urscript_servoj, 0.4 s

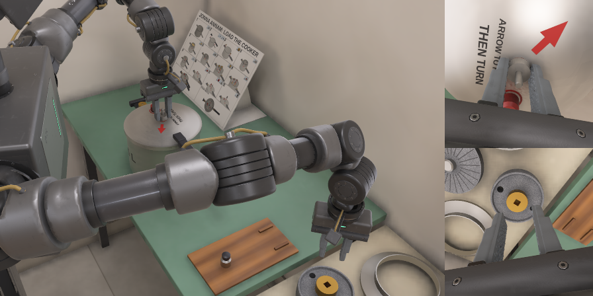R joints 106 7 -132 51 -67 37 70, 679 -220 198, 0 0 -100, -91 41 0, 32. L joints 120 58 -124 134 -73 5 -87, 381 368 185, 0 0 -100, -94 -34 0, 25. Torso joints 741. Base. Camera 291 -803 988, 18 76 -62, 98 -20 3
servoj([1.8509, 0.1225, -2.3089, 0.8883, -1.1722, 0.6478, 1.2208]) # right
rq_move(182) # right
servoj([2.0959, 1.0071, -2.1683, 2.3461, -1.2822, 0.0927, -1.5229]) # left
rq_move(197) # left
set_torso([0.741])
set_base([0.000, 0.000, 0.0000])

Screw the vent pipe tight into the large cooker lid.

servoj([1.8519, 0.1212, -2.3101, 0.8864, -1.1732, 0.6503, 1.2197]) # right
servoj([2.0864, 1.0102, -2.1504, 2.3470, -1.2944, 0.0947, -2.3130]) # left
rq_move(211) # left
set_torso([0.740])
